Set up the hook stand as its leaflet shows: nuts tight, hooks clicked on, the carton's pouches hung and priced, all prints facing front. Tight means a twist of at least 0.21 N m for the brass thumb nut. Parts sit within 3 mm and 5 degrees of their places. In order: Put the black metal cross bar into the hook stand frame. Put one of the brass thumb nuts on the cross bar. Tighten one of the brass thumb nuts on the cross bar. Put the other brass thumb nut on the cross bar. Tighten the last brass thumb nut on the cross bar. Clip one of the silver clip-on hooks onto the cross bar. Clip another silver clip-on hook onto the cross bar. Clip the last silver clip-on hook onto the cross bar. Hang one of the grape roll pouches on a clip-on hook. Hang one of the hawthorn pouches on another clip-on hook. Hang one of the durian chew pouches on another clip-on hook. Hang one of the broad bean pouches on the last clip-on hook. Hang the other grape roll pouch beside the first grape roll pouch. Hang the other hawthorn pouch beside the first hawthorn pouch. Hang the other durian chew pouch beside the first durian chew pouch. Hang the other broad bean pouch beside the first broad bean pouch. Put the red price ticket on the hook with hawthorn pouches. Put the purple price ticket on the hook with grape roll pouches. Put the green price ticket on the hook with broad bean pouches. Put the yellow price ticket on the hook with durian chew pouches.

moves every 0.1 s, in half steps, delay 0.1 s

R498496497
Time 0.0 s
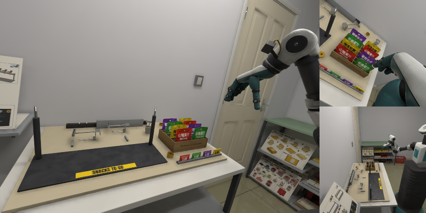C513 R581513380500600500455500589096t515488623i521606624m504606625r487607622l472604602e641523344

hold
R497498495
R496500493498500504500
R494502492496502505500
R492502488493502507500
R490504485491502508500
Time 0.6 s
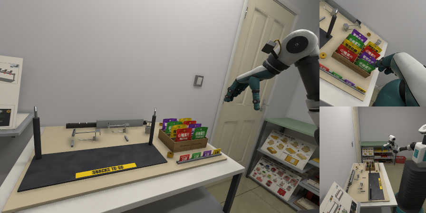C513 R580513379498600498455501589096t515488623i521606624m504606625r487607622l472604602e641524344

R488506482491502511500
R486508478487504513500
R485508474484504516500
R484508472481506518500
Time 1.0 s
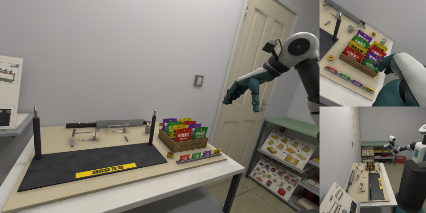C513 R578515375490599491457504590096t515488623i521606624m504606625r487607622l472604602e643524343

R482506469480506521500
R482506466476508521500
R482506462471508522500
R481504457467510522500
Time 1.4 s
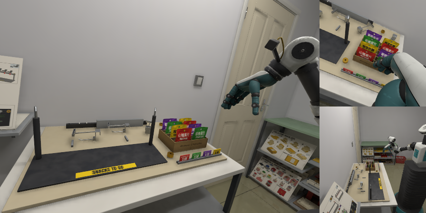C513 R575517370478596480459510591096t515488623i521606624m504606625r487607622l472604602e647525340

R480500456463512524500
R480496453459516525500
R482492452455518526500
R481488450449518524500
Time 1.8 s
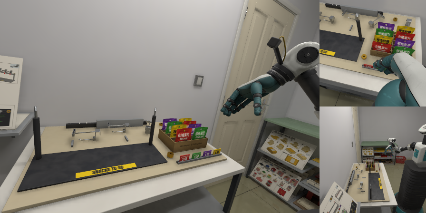C513 R570517360459581458464528589096t515488623i521606624m504606625r487607622l472604602e651526337

R484482451443520526500
R484478455439522524500
R488472457432524521500
R489466462428524519500
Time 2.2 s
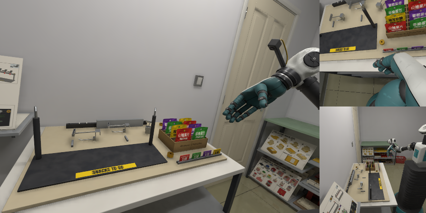C513 R566513349439551439469555578096t515488623i521606624m504606625r487607622l472604602e658526332

R491462468425526517500
R492458474418528514500
R493456483411530511500
R497456495407530509500
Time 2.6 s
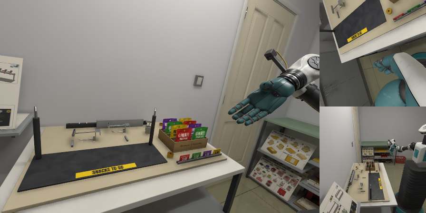C513 R564505343424509436473585545096t515488623i521606624m504606625r487607622l472604602e663524327

R499456506403530507500
R499458517400528505500
R500460529395528501500
R502466542392528500500
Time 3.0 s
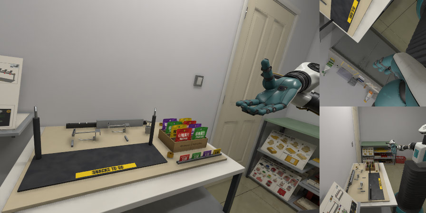C513 R564495344413469462472595487096t515488623i521606624m504606625r487607622l472604602e670520322

R502472557388530498500
R505478572385532500500
R508482591382536504500
R515490615380540508500
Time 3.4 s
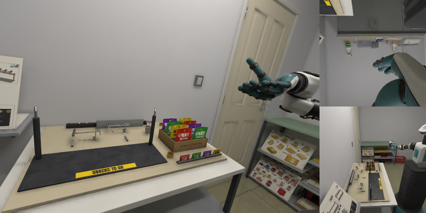C513 R566488357410459513463560429096t515488623i521606624m504606625r487607622l472604602e674515319

R526492636386548514500e508486497
R538494650399554517500e506486498
R549494648420556520500e501492502
R562492646435558522500
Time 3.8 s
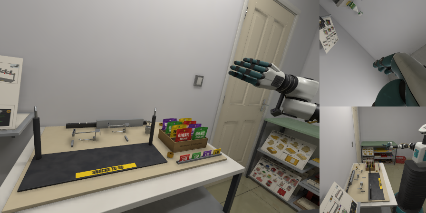C513 R572488385425484564436493423096t515488623i521606624m504606625r487607622l472604602e676511318

R575490640447560521500
R585488631454560521500
R593488618460560522500
R600490606464560522500
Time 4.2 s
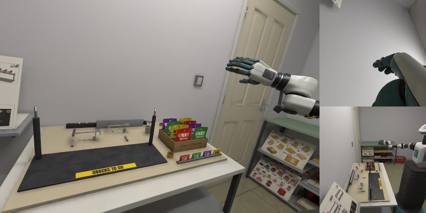C513 R588488415457509590417457465096t515488623i521606624m504606625r487607622l472604602e676510320

R604494594467558522500
R606500583467554522500
R604506570465552523500
R602512555465550523500
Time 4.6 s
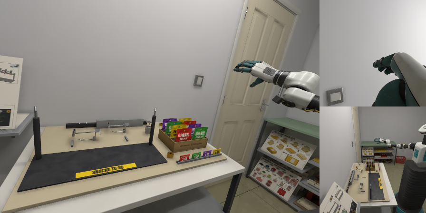C513 R611489435491530595421440511096t515488623i521606624m504606625r487607622l472604602e673513322

R597518541466548525500
R590522531466544525500
R585528523465542523500
R577530511465538523500
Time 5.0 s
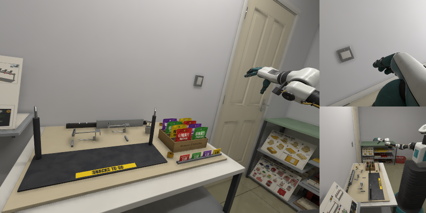C513 R632495444513554583442436551096t515488623i521606624m504606625r487607622l472604602e670514325

R567532503467536522500
R560532496467534522500
R551534490467530522500
R543532485468528521500
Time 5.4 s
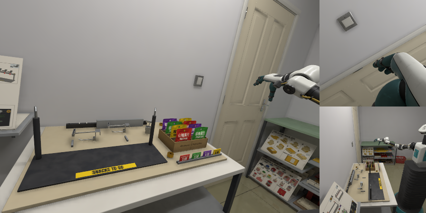C513 R647504445520575562469444577096t515488623i521606624m504606625r487607622l472604602e668516328

R537532480469526518500
R529532478469524518500
R525528476471522517500
R519524475473518518500
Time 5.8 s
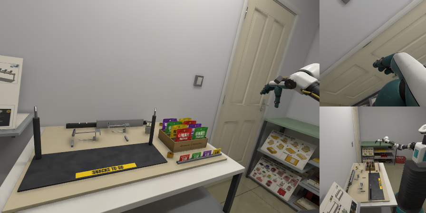C513 R655511442518588543489458590096t515488623i521606624m504606625r487607622l472604602e665516330

R514522474474516515500
R511520473476514514500
R507518474477514513500
R506514477481512511500
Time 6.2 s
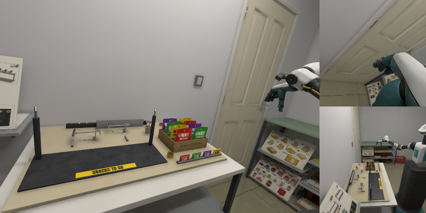C513 R658517437511597523505476597096t515488623i521606624m504606625r487607622l472604602e663515333

R502510477482510509500
R501508480484508508500
R499506481488506508500
R499506484490506507500
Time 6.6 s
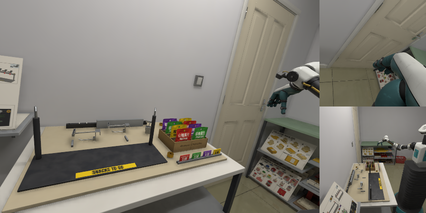C513 R659521431504600508515492599096t515488623i521606624m504606625r487607622l472604602e662515334

R500502486491504504500
R499500488492504503500
R499498491
R498498494498502501500
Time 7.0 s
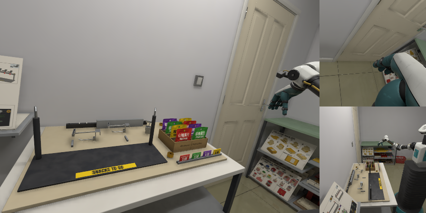C513 R659522429501600501519499598096t515488623i521606624m504606625r487607622l472604602e661515335

R499496496498500501500
hold
hold
hold
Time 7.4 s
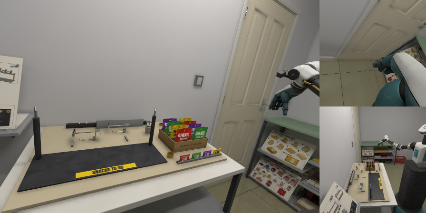C513 R660523428500600500519500598096t515488623i521606624m504606625r487607622l472604602e661515335

hold
hold
R497494495
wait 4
Rr500498500
R498494497i501500500m501500500r500475500l501490505
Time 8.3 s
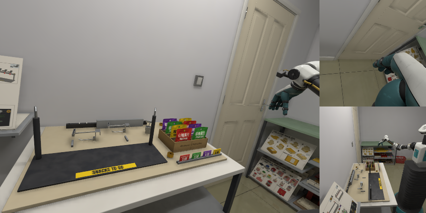C513 R659522428500600500519500598096t515488623i521606624m504606625r487607622l472604602e661515335

Ri502500500m502500500r501445484l504460505
Ri502500500r502442459l507438483
Rr502464447l506450456
Rl503478457
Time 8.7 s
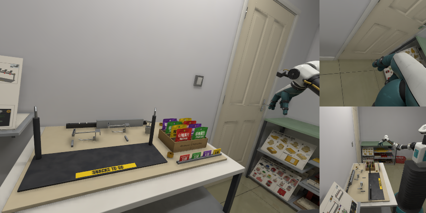C513 R659522428500600500519500598096t515488623i523606624m506606625r489544592l478548597e661515335

Rl500498475
Rr500500496l500500494
Rl501500498 B500500501
Rl501500498 B503503506
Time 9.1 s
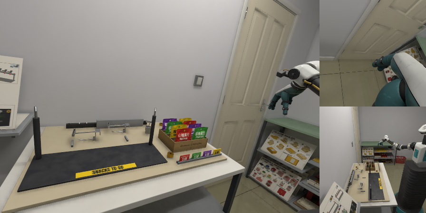C513 R659522428500600500519500598096t515488623i523606624m506606625r490540567l478538562e661515335

B507507515
B512511526
B517516537
B522521547
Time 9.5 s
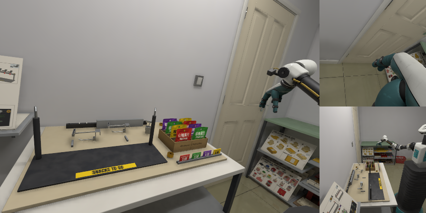C513 R646522434500600500514500599096t515488623i523606624m506606625r490540566l479538560e655514340

B526525556
B528528563
B531532570
B532534575
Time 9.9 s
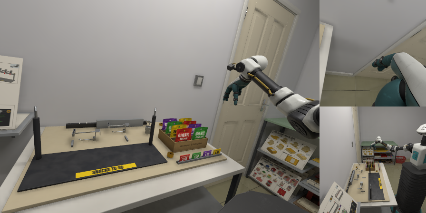C513 R599522449500600500497500600096t515488623i523606624m506606625r490540566l479538560e626515356

B534535579
B536537583
B536538583
B536538582
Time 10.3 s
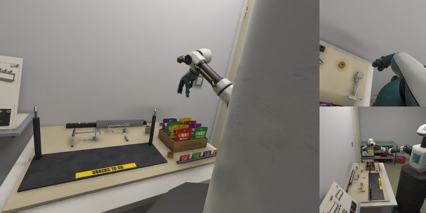C513 R532522456500600499474501597096t515488623i523606624m506606625r490540566l479538560e582515372

B535537581
B534535578
B532532573
B529530566
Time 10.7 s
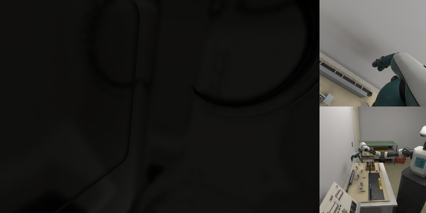C513 R466522447500600500452501588096t515488623i523606624m506606625r490540566l479538560e533514376

B526527559
B523522551
B519518542
B514513531
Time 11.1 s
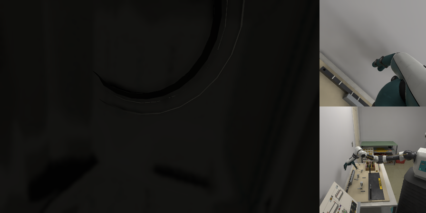C513 R421522431501600500439501579096t515488623i523606624m506606625r490540566l479538560e497514373

B509509521
R506496498 B504504510
hold
hold
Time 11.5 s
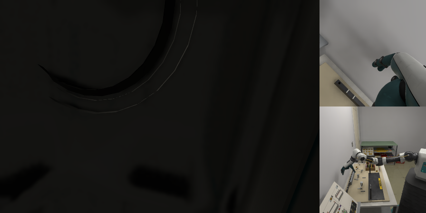C513 R408522425501600500435501576096t515488623i523606624m506606625r490540566l479538560e484514370

hold
hold
hold
hold
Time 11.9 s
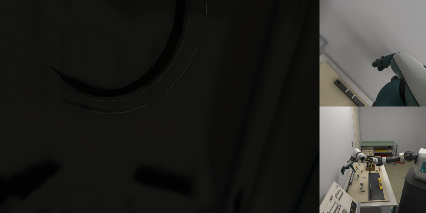C513 R409522425500600500435500576096t515488623i523606624m506606625r490540566l479538560e483515369

hold
hold
R503516501500504500500t500509501i500487501m500490500
R503540505500508500500t500512501i500485501m500488500
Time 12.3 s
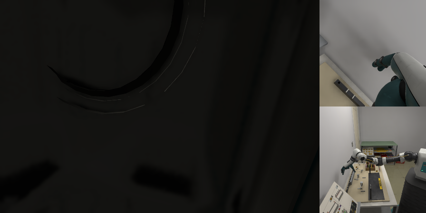C513 R409522425500600500435500576096t515488623i523605624m506606625r490540566l479538560e483515369

R507570514500512500500t500514501i501487500m500488500
R511588524501514502500t500512500i501489500m500488500
R512602533501514502500t500512500i500488500m500488500
R512604535500512500500t500512500i500488500m500488500
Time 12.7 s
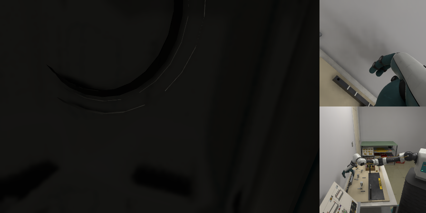C513 R410538429500600500441500581067t515505624i524585625m506589625r490540566l479538560e488518369

R513608537500512500500t500511500i500488500m500488500
R513604537503512501500t500510500i500489500m500488500
R514602539503512501500t500509500i500495500m500489500
R512594535502512499500t500508500i500496500m500495500
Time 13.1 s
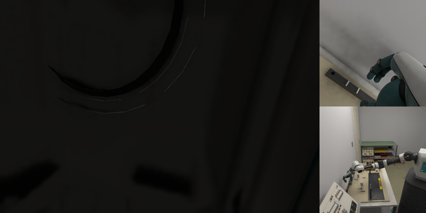C513 R413560438500600500449500586038t515519624i524570625m506573625r490540566l479538560e487526365

R508572526502510499500t500503500m500496500
R506548516i500499500m500499500
R504520507503502501500t500504499i500497499m500496499r500500499l500501499
Rt500501500i500499500m501500500r501500500l500501500
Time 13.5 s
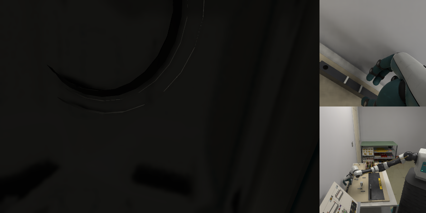C513 R414575443500600500453500588030t515524624i524568625m506568625r490540566l479539560e480531361

Rt500505499i500498499m500498499l500500499
Rt500500501i500501500m500501500r500500501l501500500
Rl501500500
R502504499l500500501
R503518498500502500500
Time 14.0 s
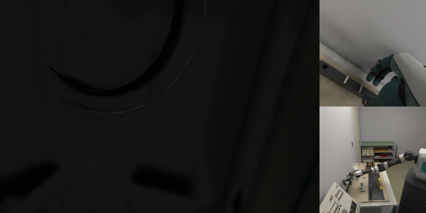C513 R414575443500600500454500589026t515526625i524567625m506567625r490540566l479539559e479531361

R502530496t500500499
R502534496
R502524496
R502510496
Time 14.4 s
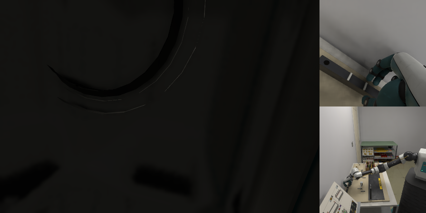C513 R414581444500600500454500589027t515526624i524568625m506568625r490540566l479539560e478533359

hold
R502496496
Rt500504500i500496500m500496500
hold
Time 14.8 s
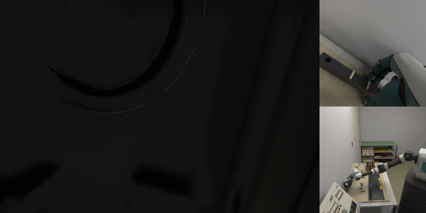C513 R414583443500600500454500589027t515526624i524567625m506568625r490540566l479539560e477533359

Ri500496500m500496500
Rt500503500i500496500m500496500
Rt500503500i500496500m500496500
Rt500503500i500496500m500496500
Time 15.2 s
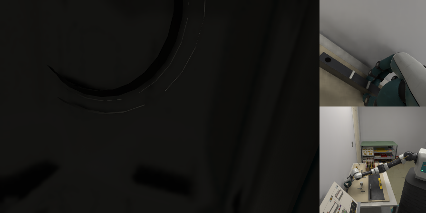C513 R414583444500600500454500589016t515531624i524562625m506562625r490540566l479539560e477533359

Rt500503500i500496500m500498500
Rt500503499i499499499l500500499
Rt501512496i499495498m500495497r500500497l500500498
Rt502520492i498491496m500491495l501500497
Rt502522492i498489496m499490495r500500497
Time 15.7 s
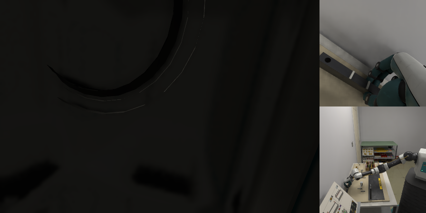C513 R414583444500600500454500589012t515533624i524560625m506560625r490540565l478539559e477533359

Rm499489495r500500497l501501497
Rr500500497
Rr500500497l500500498
Rm500490496r500500497l500500498
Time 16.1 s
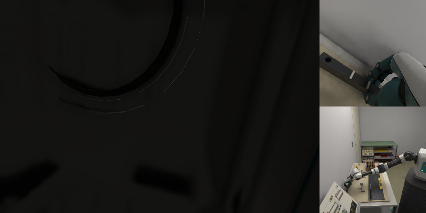C513 R414583443500600500454500589011t515534624i523559625m506560624r490540562l479540556e477533359

hold
Rr500501497l500501498
R502494496
R502492496
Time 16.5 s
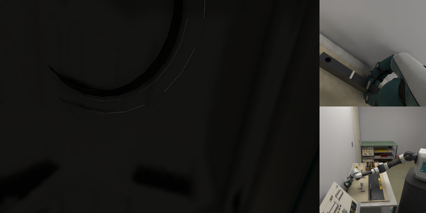C513 R414583444500600500454500589011t515534624i523559625m506560625r490540559l479540553e477533359

Rr500501499l500501498
hold
hold
R487492487r499501499
R469492480
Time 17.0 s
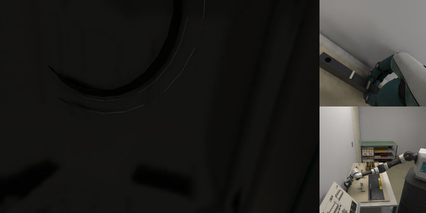C513 R414583443500600500454500589011t515534624i523559625m506560625r490542557l478541551e478533359

R451492470
R446492469
R443494466
R443494466
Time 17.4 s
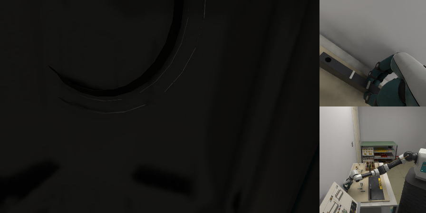C513 R406582439500600500454500589011t515534624i523559625m506560625r490542556l478542551e470534356

R443494466
R444494467
R452494472
R466496477
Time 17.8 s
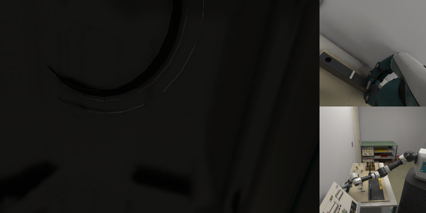C513 R394582433500600500454500589011t515534624i523559625m506560625r490542556l478542551e459534351

R483496485
R494496492
hold
hold
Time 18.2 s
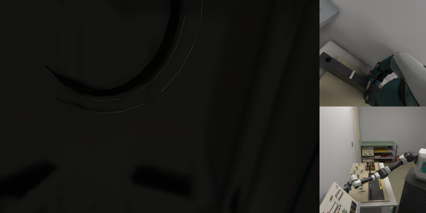C513 R389583430500600500454500589011t515534624i523559625m506560625r490542556l478542551e455532348

hold
Rt501511497i499495499m499494498
Rt501500500i500499500m500499500
Rt500498500i500502500m500502500
Rt500496500i500504500m500504500
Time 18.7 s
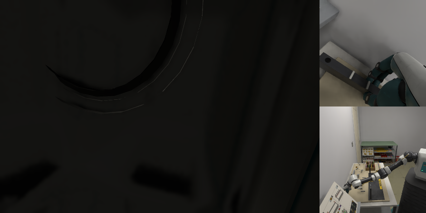C513 R389582430500600500454500589013t515532624i523560625m506560625r490542556l478542551e455532348

Rt500495500i500506500m500507500r500499502l500499501
Rr501497503l501498505
Rm500503500r500499506l500499504
Rr500499504l501498504
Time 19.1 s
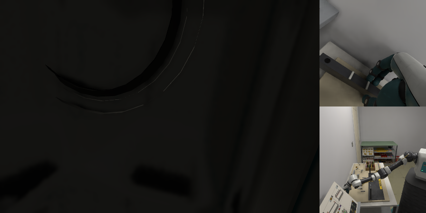C513 R389582430500600500454500589024t515527624i523566625m506567625r490540559l478540554e455532348

Ri500501500r500500503l501499504
Rr500500502l501499504
Rr500500502
Rr500500502
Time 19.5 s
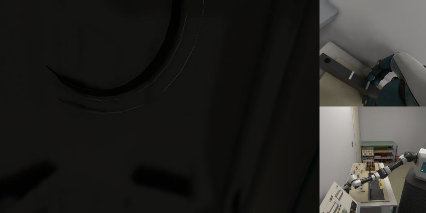C513 R389582430500600500454500589025t515527624i523567625m506567625r490540563l479539558e454532348

Rr500500502
Rr500500502
hold
R504492495
R504478495
R511462498t500499500i500501500m500501500
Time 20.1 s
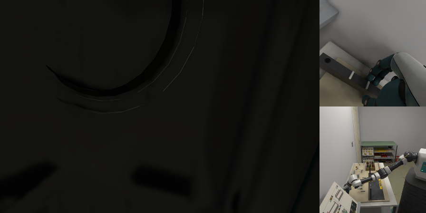C513 R389582430500600500454500589026t515527624i523567625m506567625r490540566l479539559e455532348

R533450507
R562450517
R585452530
R593462539
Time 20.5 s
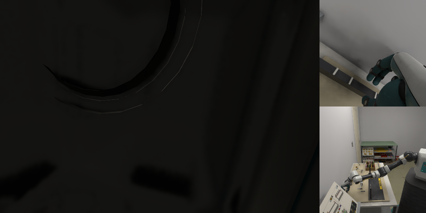C513 R397573433500600501454500589027t515526624i523568625m506568625r490540566l479539559e463534352

R591484543498498501500
R579504543
R557518534
R533522524
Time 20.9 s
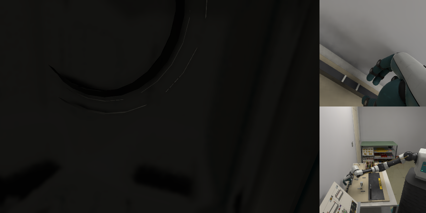C513 R412571441500600500454500589027t515526624i523568625m506568625r490540566l479539559e480531361

R514516510
R506504501
hold
hold
hold
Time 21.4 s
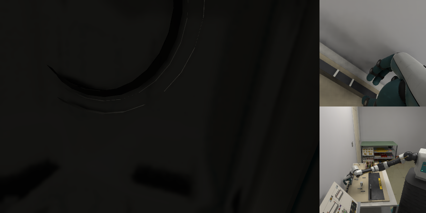C513 R416575444500600500454500589027t515526624i523568625m506568625r490540566l479539559e482530362

R501512497
R499528496502500499500
R499538496
R501532497
